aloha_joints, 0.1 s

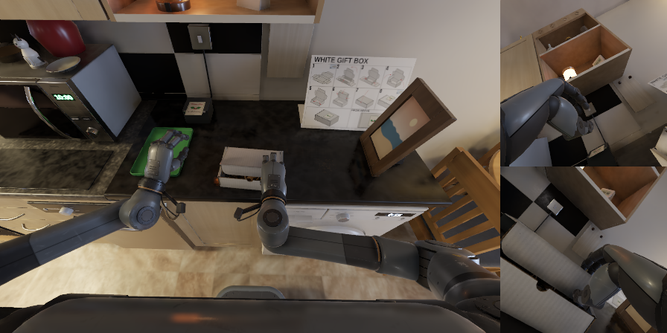R joints 23 41 -75 118 -50 -84 96, 489 -54 99, 70 -8 -71, 71 -6 70, 36, tips 18 22 123, 26 74 124, 6 74 124, -13 40 64. L joints -2 75 -39 117 -91 -51 153, 514 207 191, 91 -26 -34, -34 2 -94, 24, tips 17 -27 123, 25 -67 125, 6 -67 125, -13 -41 66. Torso joints 756. Base. Head 1 52. Camera 125 2 590, 61 1 -79, 1 -100 0
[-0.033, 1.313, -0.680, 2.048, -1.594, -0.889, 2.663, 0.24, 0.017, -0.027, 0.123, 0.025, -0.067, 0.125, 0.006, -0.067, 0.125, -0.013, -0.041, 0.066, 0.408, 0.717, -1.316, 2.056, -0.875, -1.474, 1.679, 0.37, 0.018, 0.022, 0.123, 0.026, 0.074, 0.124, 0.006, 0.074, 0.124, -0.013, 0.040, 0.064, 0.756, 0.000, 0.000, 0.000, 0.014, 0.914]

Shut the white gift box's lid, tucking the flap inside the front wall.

[-0.032, 1.312, -0.680, 2.049, -1.593, -0.888, 2.662, 0.25, 0.017, -0.026, 0.123, 0.025, -0.066, 0.125, 0.006, -0.067, 0.125, -0.013, -0.041, 0.067, 0.406, 0.717, -1.313, 2.063, -0.861, -1.475, 1.670, 0.21, 0.017, 0.025, 0.123, 0.026, 0.072, 0.124, 0.006, 0.071, 0.124, -0.013, 0.040, 0.064, 0.756, 0.000, 0.000, 0.000, 0.014, 0.914]
